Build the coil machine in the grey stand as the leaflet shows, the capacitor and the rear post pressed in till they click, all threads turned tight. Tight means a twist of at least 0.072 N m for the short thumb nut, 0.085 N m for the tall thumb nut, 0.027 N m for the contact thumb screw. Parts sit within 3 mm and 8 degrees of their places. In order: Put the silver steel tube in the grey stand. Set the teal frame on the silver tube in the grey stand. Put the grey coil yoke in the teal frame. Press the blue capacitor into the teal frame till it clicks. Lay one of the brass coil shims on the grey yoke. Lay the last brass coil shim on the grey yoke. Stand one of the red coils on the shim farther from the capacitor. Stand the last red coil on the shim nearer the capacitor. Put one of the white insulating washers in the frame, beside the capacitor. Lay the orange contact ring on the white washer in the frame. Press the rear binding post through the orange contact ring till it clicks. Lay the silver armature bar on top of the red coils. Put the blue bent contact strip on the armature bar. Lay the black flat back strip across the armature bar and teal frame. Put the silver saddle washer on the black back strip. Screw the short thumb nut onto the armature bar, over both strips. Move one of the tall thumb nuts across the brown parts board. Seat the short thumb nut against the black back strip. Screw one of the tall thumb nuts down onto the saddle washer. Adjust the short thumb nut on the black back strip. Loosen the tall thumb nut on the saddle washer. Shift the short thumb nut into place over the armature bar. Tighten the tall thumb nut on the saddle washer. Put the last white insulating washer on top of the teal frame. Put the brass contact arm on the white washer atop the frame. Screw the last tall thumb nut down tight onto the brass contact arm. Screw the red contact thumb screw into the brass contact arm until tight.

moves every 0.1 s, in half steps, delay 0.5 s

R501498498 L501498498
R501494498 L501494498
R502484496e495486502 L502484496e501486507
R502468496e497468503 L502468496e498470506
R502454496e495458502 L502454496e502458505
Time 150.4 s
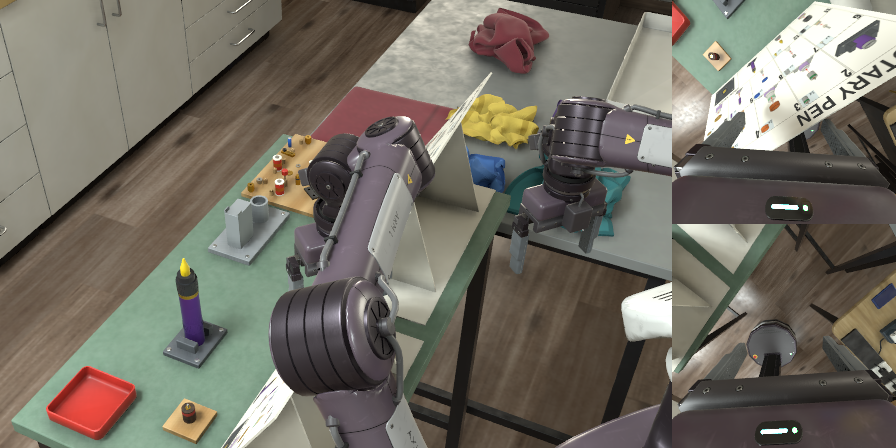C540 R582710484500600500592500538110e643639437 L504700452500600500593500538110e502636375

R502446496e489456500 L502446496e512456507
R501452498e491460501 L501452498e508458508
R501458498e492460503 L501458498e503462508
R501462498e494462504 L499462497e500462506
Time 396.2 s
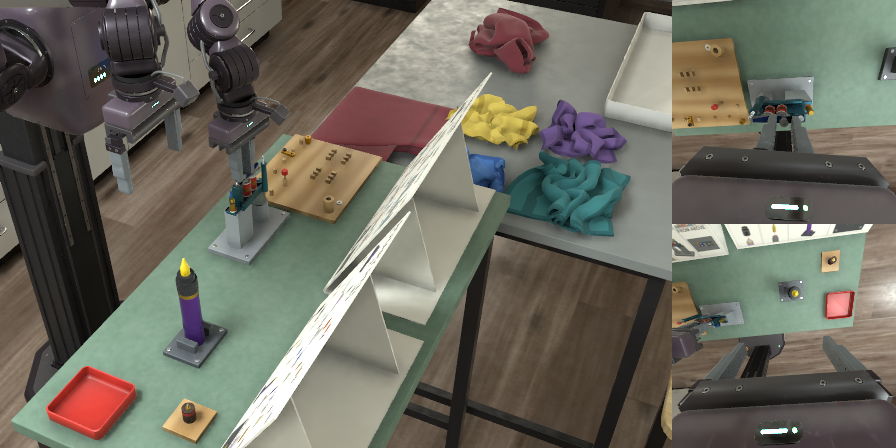C540 R435683504500600500456500410110e360616513 L461726559500600500444500417020e441615627

L498484540500404500500e540506542
L498496540500402500500e549516537
L497504539500402500500
L496508535499402498500
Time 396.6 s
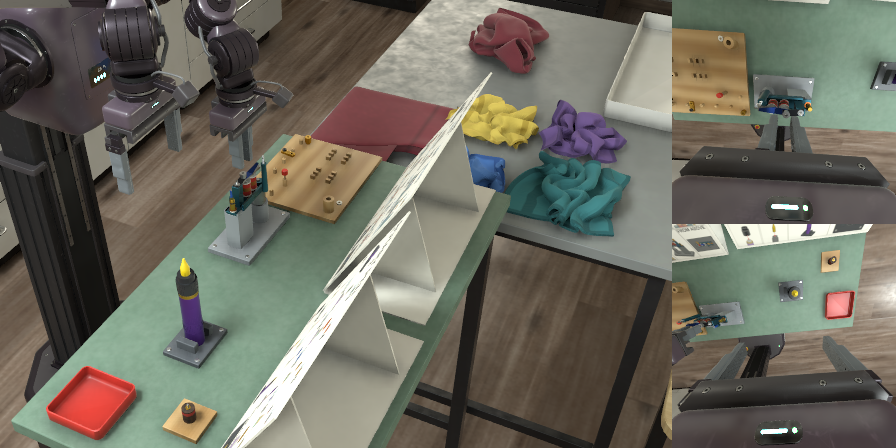C540 R435683504500600500456500410110e360616513 L461720560500600500454500411017e440613631

L498510532499402498500
L498512532500404500500
L497514530500404500500
L498514528500402500500e528522516
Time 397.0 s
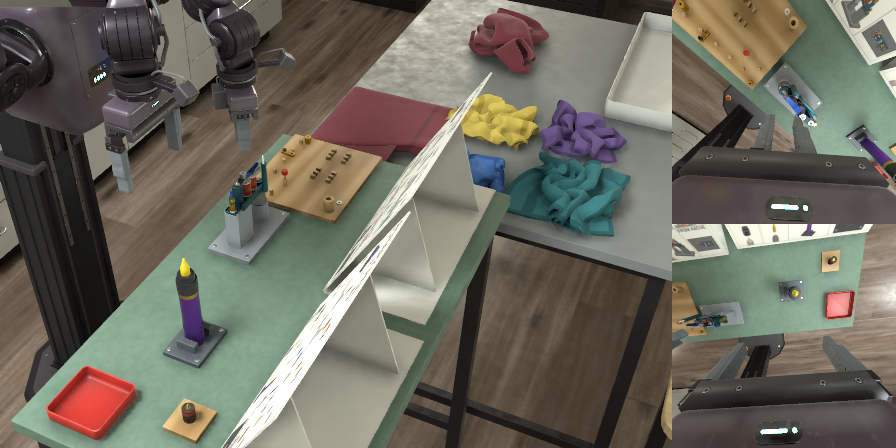C540 R435683504500600500456500410110e360616513 L461715569500600500534500406025e448614640

L498516528500402500500e526522515
L498518526500402500500e527524512
L497518524499402498500
L497520524500402500500
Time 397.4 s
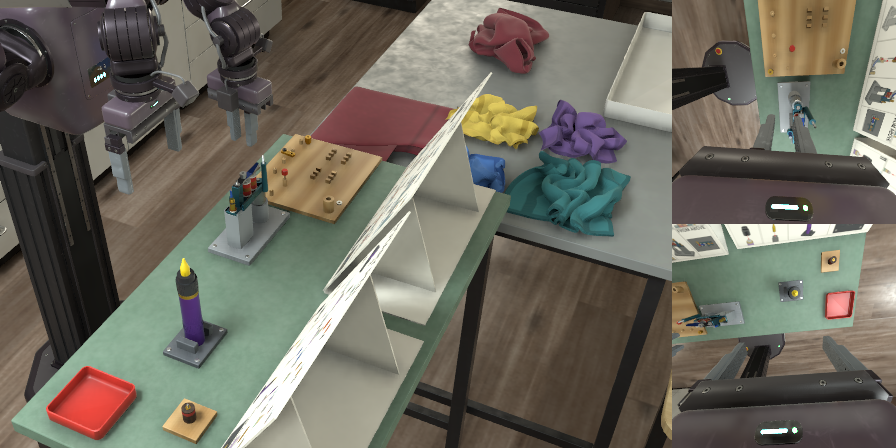C540 R435683504500600500456500410110e359616513 L460718575500600500589499454025e456618647

L499520523500402500500
L499522523500402500500e522528510
L498524520500404500500e519526509
L498524520499404498500e521530506
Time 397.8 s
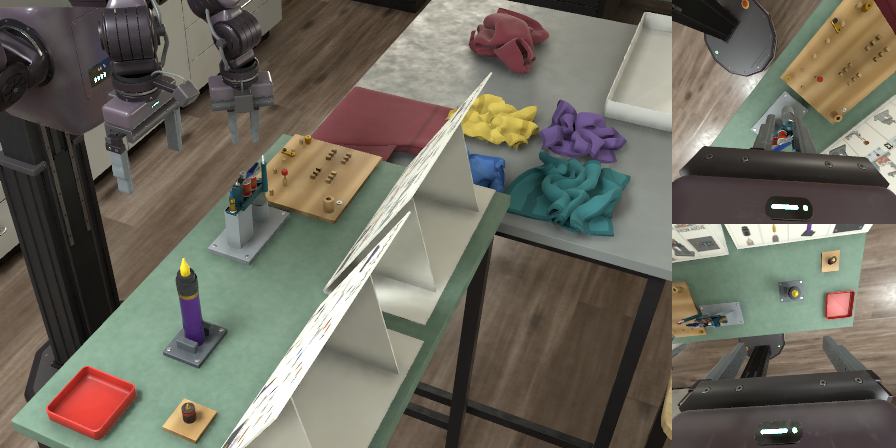C540 R435683504500600500456500410110e359616513 L460722581500600500596500528025e462623651

L498526520499402498500e521532506
L498528520500402500500e514522504
L497532518500402500500e513522502
L498534515500402500500e517530501
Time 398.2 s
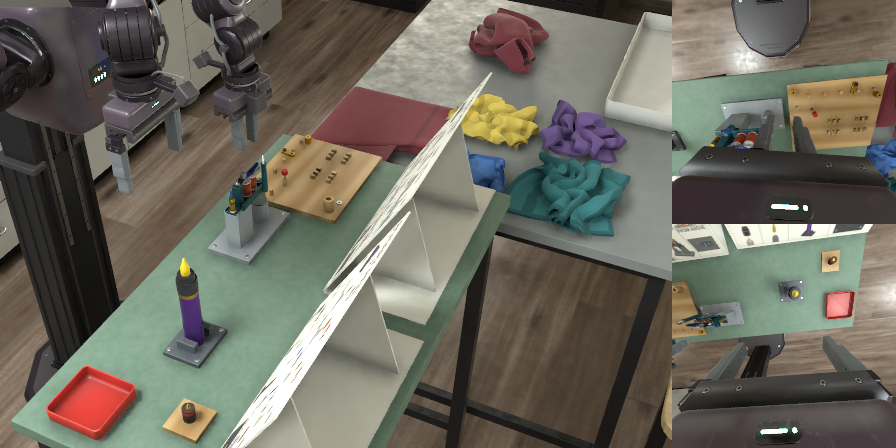C540 R435683504500600500456500410110e359616513 L460727585500600500551500586025e468629655

L498538515500402500500e520536502
L498544513500408500500
L497552509500418500500
L498552507499442498500
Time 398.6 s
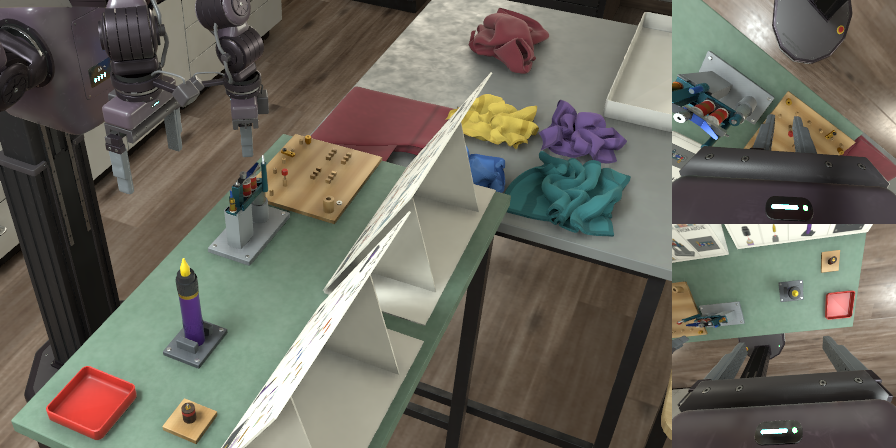C540 R435683504500600500456500410110e359616513 L460733589500600500479500598025e472635657

L499548504499474498500
L499534503
hold
hold
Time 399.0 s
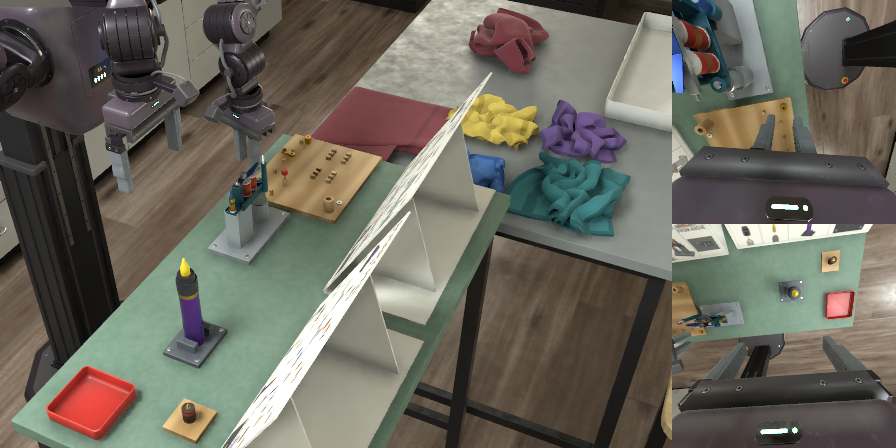C540 R435683504500600500456500410110e359616513 L460743591499600500420499559025e476643657

L499498503
hold
L499506503
L498516501
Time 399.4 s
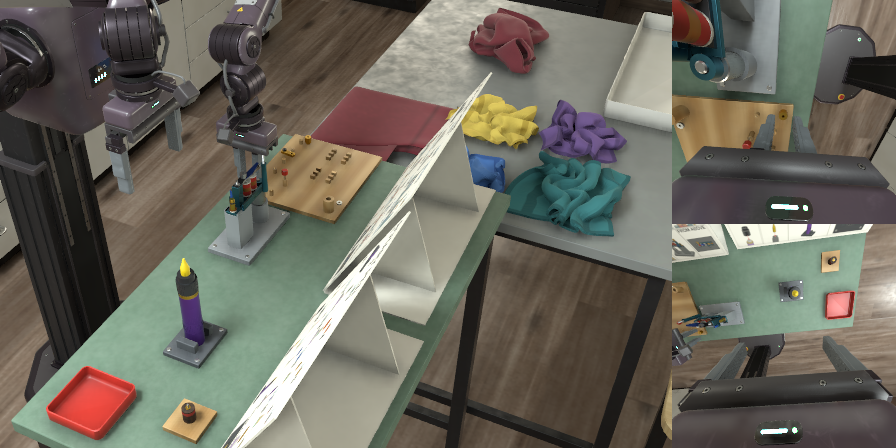C540 R435683504500600500456500410110e359616513 L460752592500600500410500543025e479650655

L498520501
L500518500e501504489
L500512500
hold
hold
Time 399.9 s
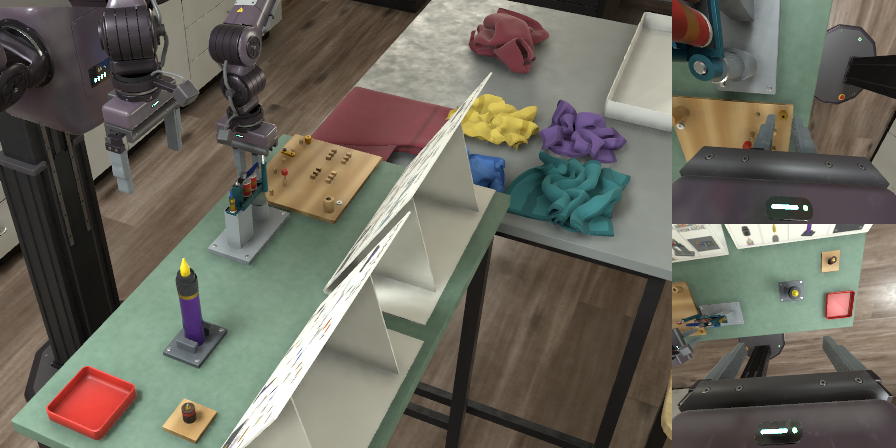C540 R435683504500600500456500410110e359616513 L460752592500600500410500543025e479650655

L499498504500500500484
hold
hold
hold
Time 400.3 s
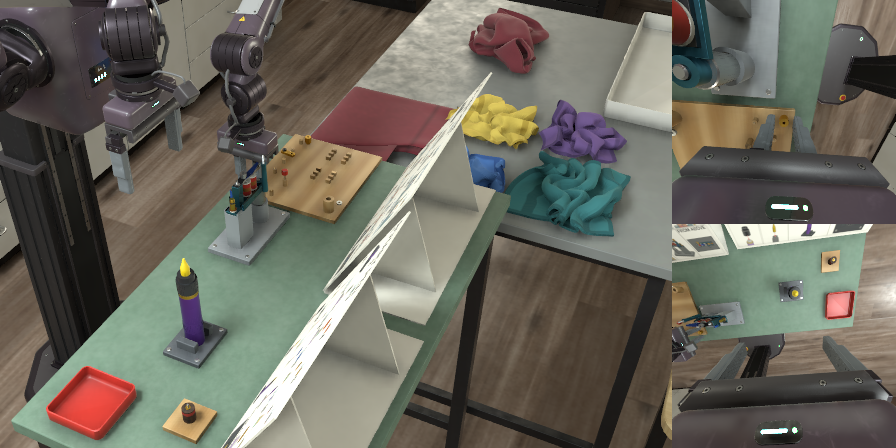C540 R435683504500600500456500410110e359616513 L460756591500600500410500543025e480652653

hold
hold
hold
L498500501500500500497
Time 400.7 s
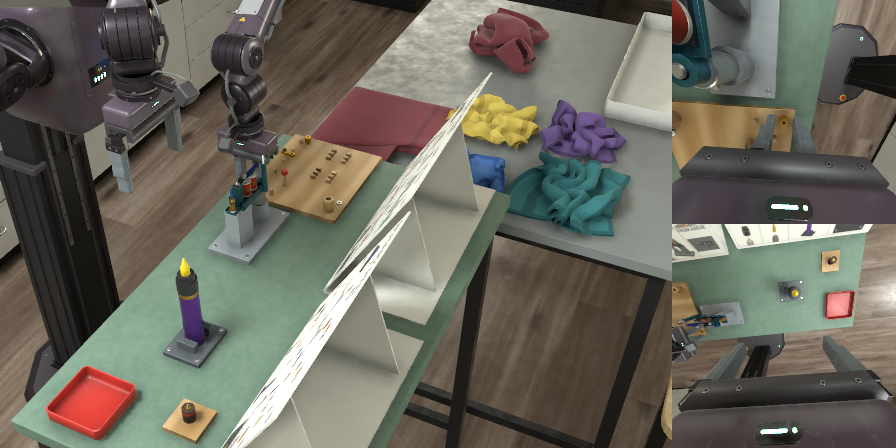C540 R435683504500600500456500410110e359616513 L460757592500600500410500544025e480652653

hold
hold
hold
L499476503500500500494
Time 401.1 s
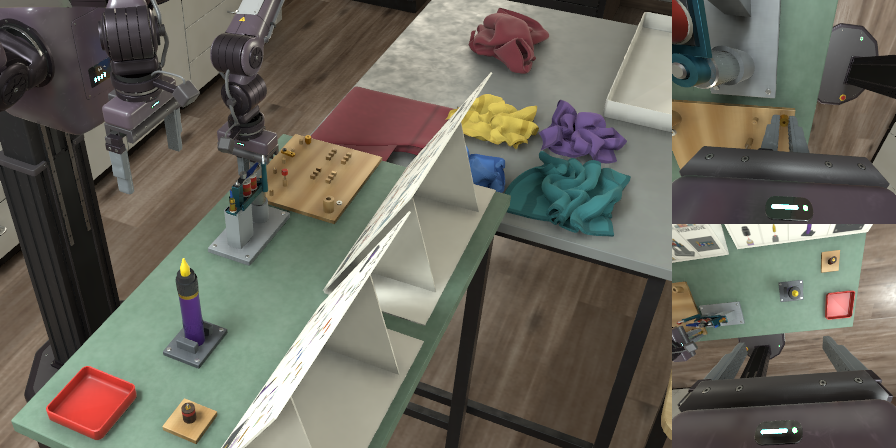C540 R435683504500600500456500410110e359616513 L460757592500600500410500543012e480652653

L499450503
L498424501498496501500
L497410497500486500500
L498404486500466500500e478452505
L497406471500446500500e469440489
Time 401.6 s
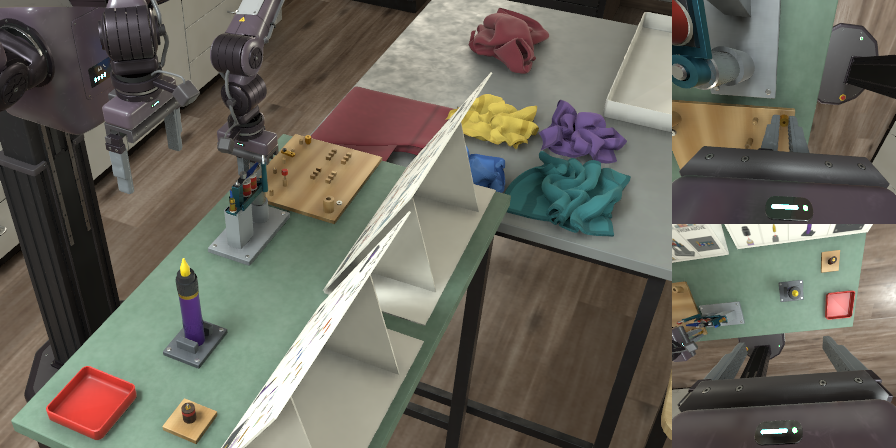C540 R435683504500600500456500410110e359616513 L460757591500600500410500543012e480652653

L496418455500436500500e470448470
L495434445500432500500e467456456
L497450436500430500500e470466444
L496462428500432500500e468472437
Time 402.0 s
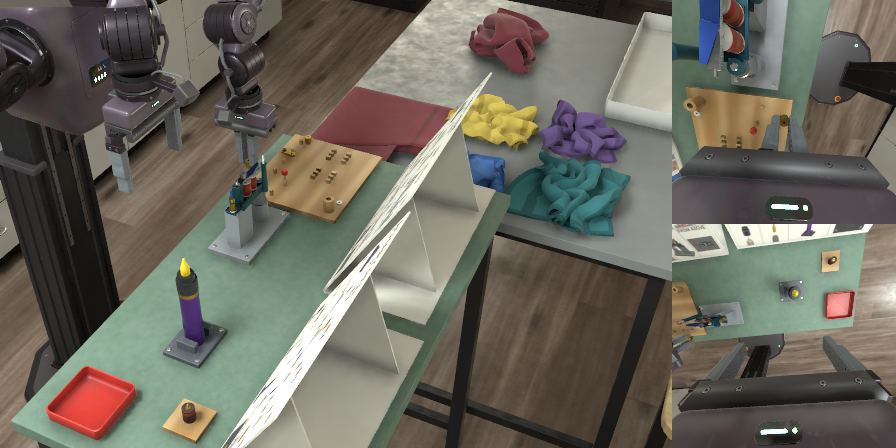C540 R435683504500600500456500410110e359616513 L460739591500600500407500536012e478645658

L494472422499434498500e471488427
L494482420499436498500e478506423
L494496427498448501500e483516428
L495506439498464501500
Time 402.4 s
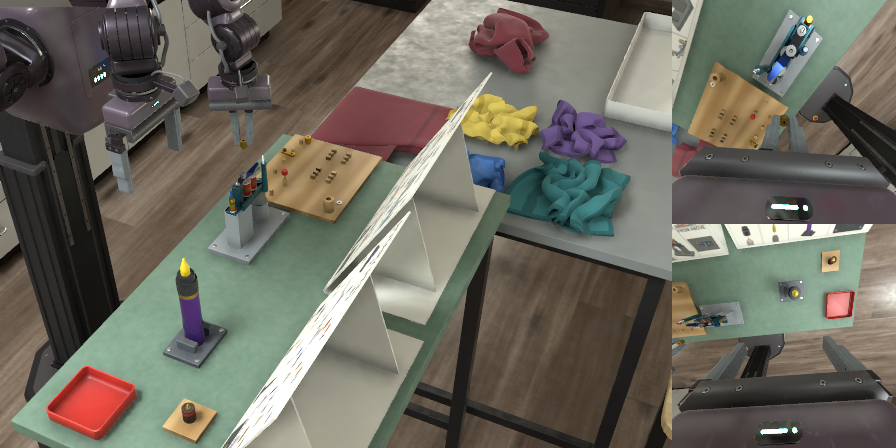C540 R435683504500600500456500410110e360616513 L459723582500600500400500494012e471633653

L498514459497478499500
L498516480
L500510494500498500500
hold
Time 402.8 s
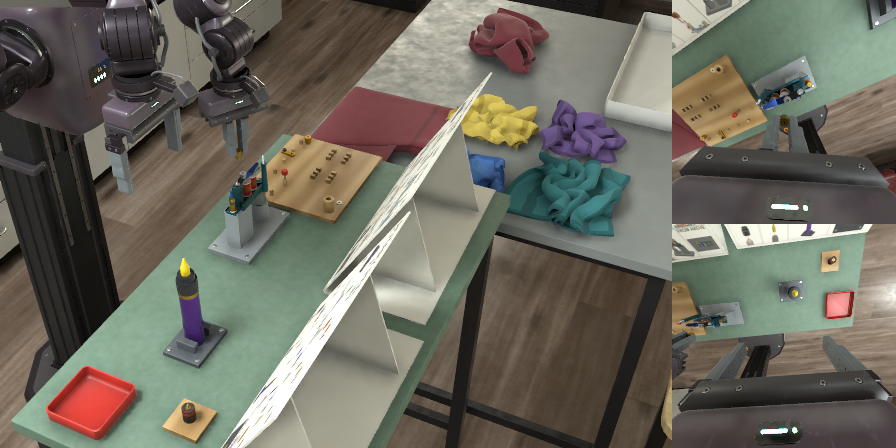C540 R435683504500600500456500410110e360616513 L458717562500600501419500441012e464630637

hold
hold
L503482510
L512466519499502498500
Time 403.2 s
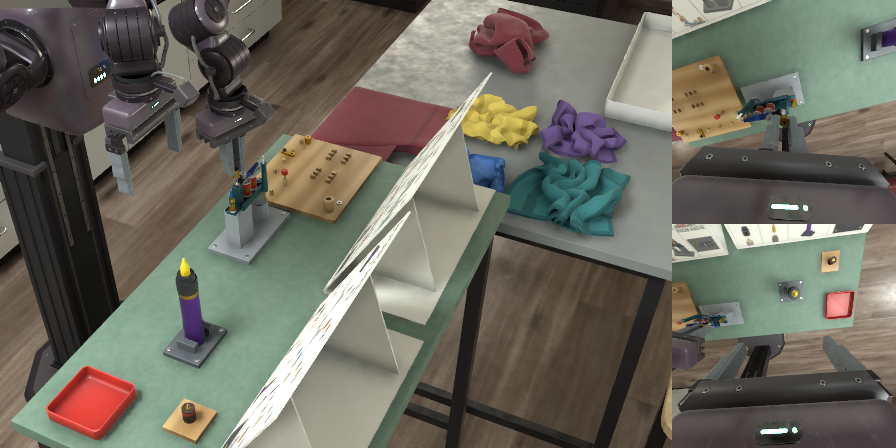C540 R435683504500600500456500410110e360616513 L458720553500600500428500431012e462633627

L529462539500508500500
L544466560500514500500e503468556
L554480571500520500500e500464565
L558498576500524500500e505480563
L556520572500526500500e518502557
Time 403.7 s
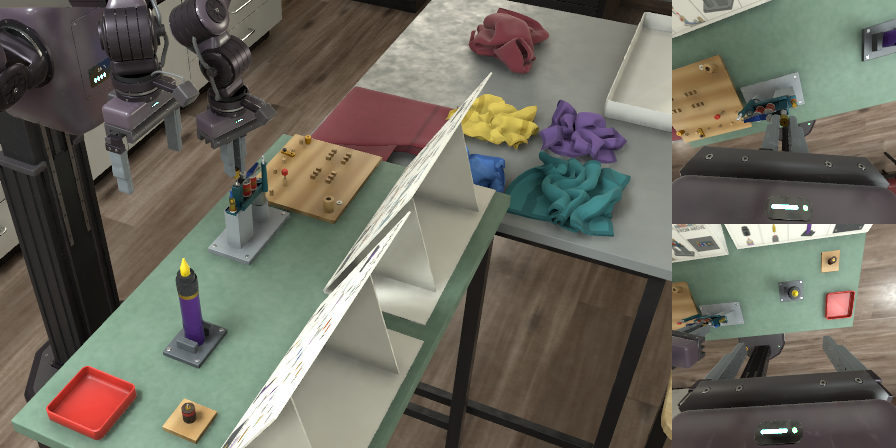C540 R435683504500600500456500410110e359616513 L459719554500600500428500430012e462633627

L550538566500526500500e528520548
L543556556500528500500e530526535
L536572547500528500500e526530523
L526582536500524500500e526534509
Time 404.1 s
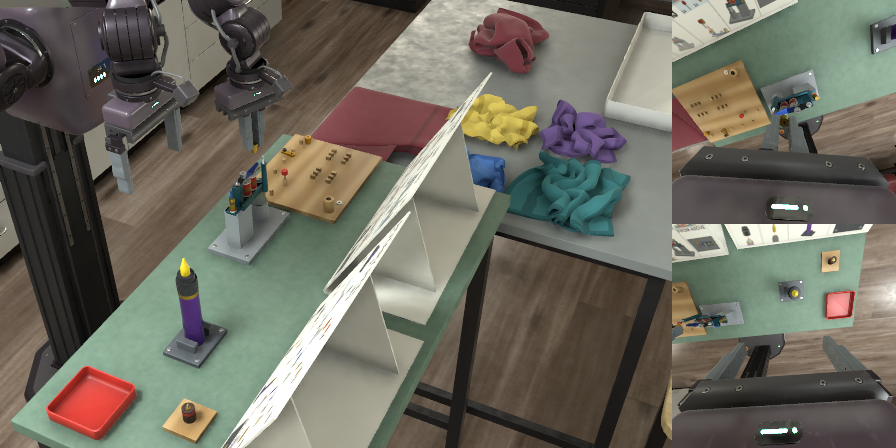C540 R435683504500600500456500410110e360615513 L468712565500600500421500438012e463626639

L517588526500522500500e524538497
L509586516499518498500e522538489
L503582510499514498500
L499568504500508500500
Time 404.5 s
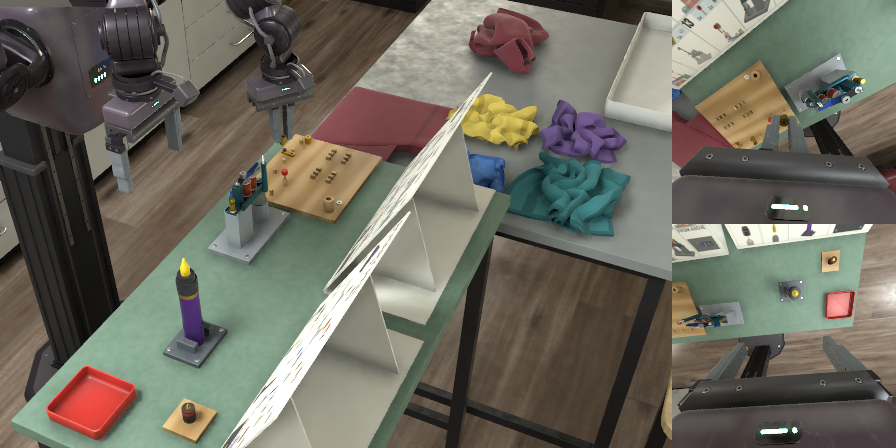C540 R435683504500600500456500410110e359616513 L479720579500600500410500456012e468629651

L499556503e519542488
L499542503e517538493
L499528503e511528496
L499512503e508518498
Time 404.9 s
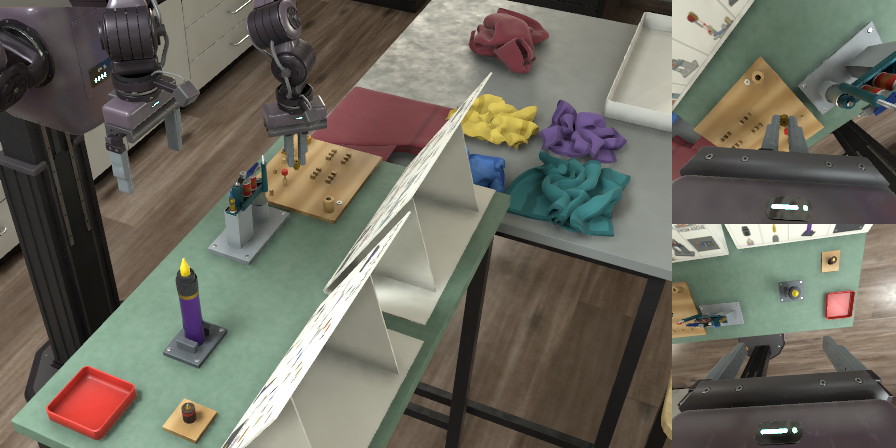C540 R435683504500600500456500410110e359616513 L484737584499600500404499470012e473637652

L499502503e503506497
hold
hold
hold
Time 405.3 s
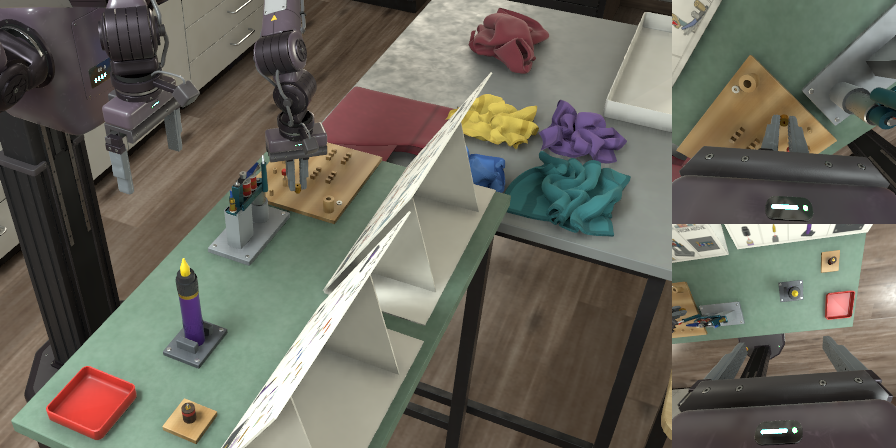C540 R435683504500600500456500410110e359616513 L484753585500600500403500475012e477645649

hold
L499500503
L499504503
L499506503
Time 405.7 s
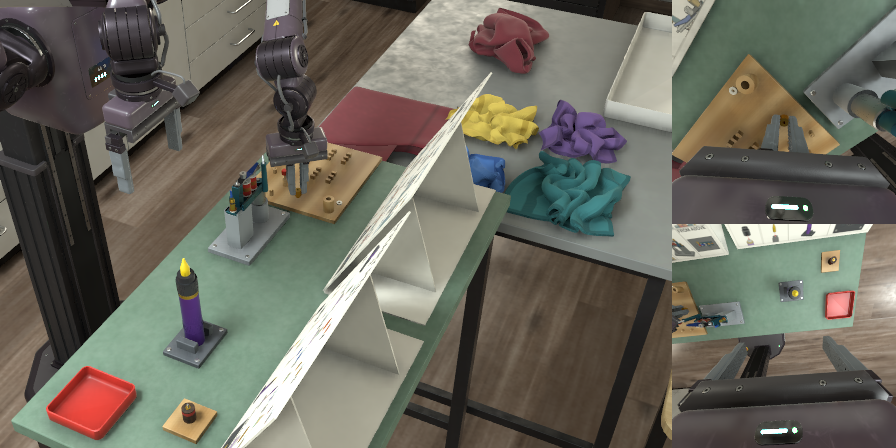C540 R435683504500600500456500410110e359615513 L484755585500600500403500475012e478647649

L499506503
L499504503499502498500
L499504503
L499504503
L499504503
hold
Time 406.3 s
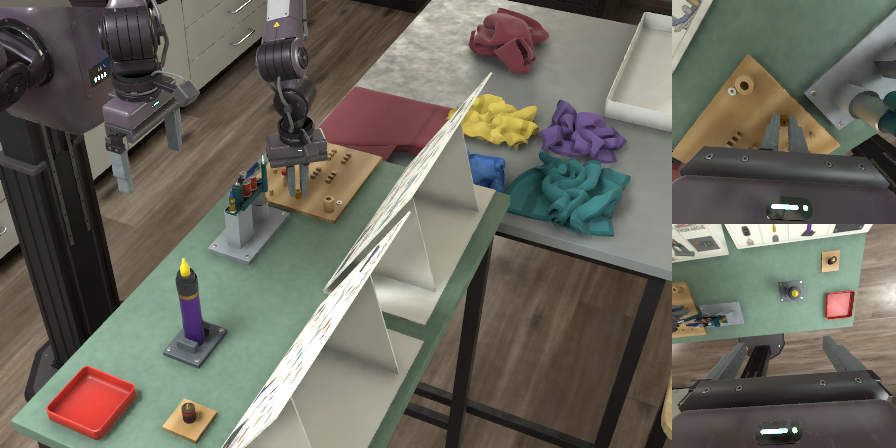C540 R435683504500600500456500410110e359616513 L484756585500600500403500475012e478647649

L499500503
hold
hold
hold
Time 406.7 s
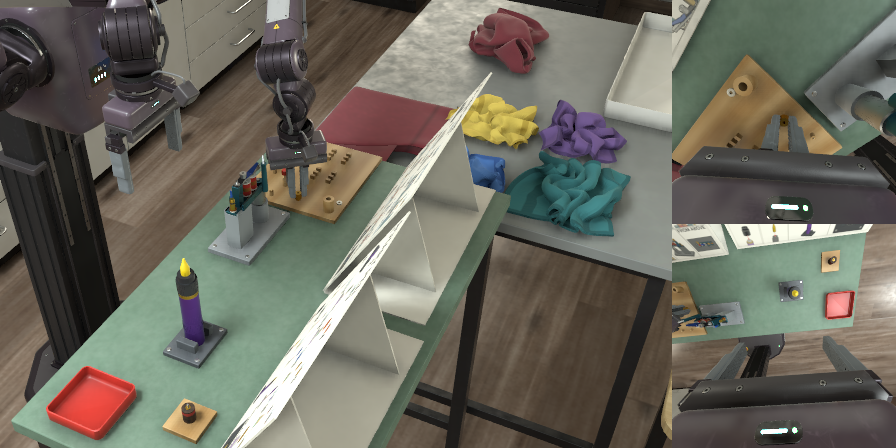C540 R435683504500600500456500410110e359615513 L484757585501600500403501476012e478648649

hold
hold
L499500503500500500510
hold
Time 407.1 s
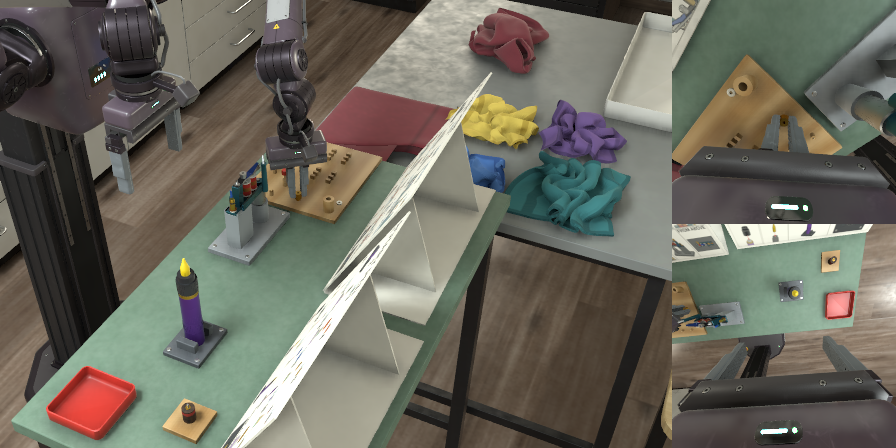C540 R435683504500600500456500410110e359616513 L484757585500600500403500476012e478648649

hold
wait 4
L499482503
L499460503
L498434501498502501500
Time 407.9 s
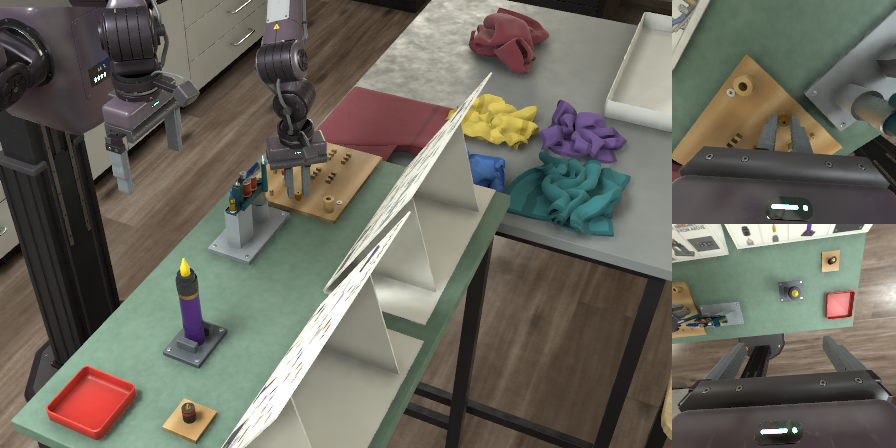C540 R435683504500600500456500410110e359616513 L484757585500600500403500476022e478648649

L496414499501506502500
L492404496501514502500e477450505
L488402487500522500500e470446499
L478408477500530500500e469452489
